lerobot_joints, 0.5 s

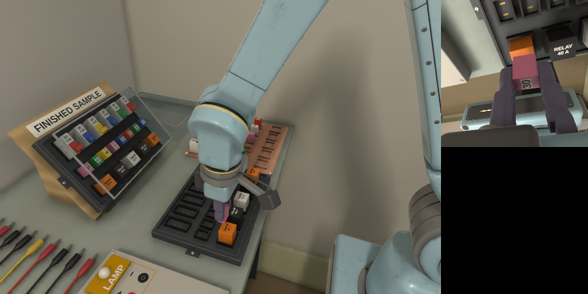R joints 3 18 4 136 -11 30 -2, 398 3 949, 0 0 -100, -3 -100 0, 21. Torso joints 533. Base. Camera 265 350 1351, 30 -77 -57, -93 -37 1
{"j1.pos": 2.9, "j2.pos": 18.4, "j3.pos": 4.0, "j4.pos": 136.1, "j5.pos": -10.6, "j6.pos": 29.7, "j7.pos": -2.5, "grip.pos": 29, "t1.pos": 532.8, "forward.pos": 0.0, "left.pos": 0.0, "turn_left.pos": 0.0}

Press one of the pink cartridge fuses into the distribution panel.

{"j1.pos": -7.3, "j2.pos": 21.9, "j3.pos": -7.6, "j4.pos": 132.6, "j5.pos": -1.5, "j6.pos": 29.6, "j7.pos": 30.8, "grip.pos": 18, "t1.pos": 532.8, "forward.pos": 0.0, "left.pos": 0.0, "turn_left.pos": 0.0}
